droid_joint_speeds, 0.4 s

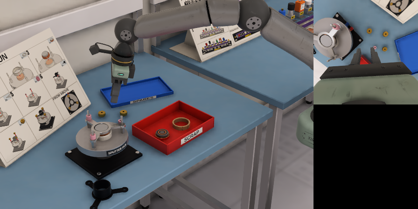R joints 34 50 -15 56 14 63 -10, 582 -474 994, 18 -14 -97, -62 -79 0, 29. Torso joints 494. Base. Camera 1445 669 1810, -58 -63 -51, -73 68 -2

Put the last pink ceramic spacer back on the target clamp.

[0.21, 0.22, 0.12, 0.01, -0.02, 0.00, -0.49, 0.74, 0.000, 0.000, 0.000, 0.000]
